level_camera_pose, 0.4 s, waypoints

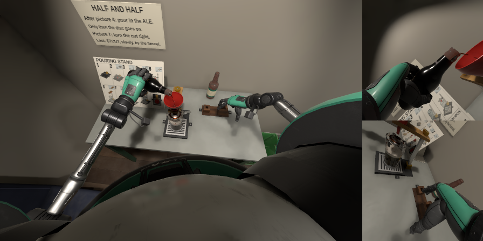R 255 551 354, 0 100 -1, -69 1 72, 96, tips 15 -11 123, 23 102 125, 7 104 125, -10 41 66, -22 39 59. L -150 392 414, 16 56 81, -33 81 -49, 48, tips 17 -16 124, 21 -79 126, 4 -80 125, -13 -81 122, -27 -89 109. Base. Head -14 60. Camera 704, 0 87 49, 100 0 0
R564638339500600499431501572096t500500500i500500500m500500500r500500500l500500500 L463598353516556581467581451048t500500500i500500500m500500500r500500500l500500500 B500500500 E500500

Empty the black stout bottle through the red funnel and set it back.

Ri500502499 L463598353516556581466580451033t501463489i500523495m500513497r500505499l500501500 E500499
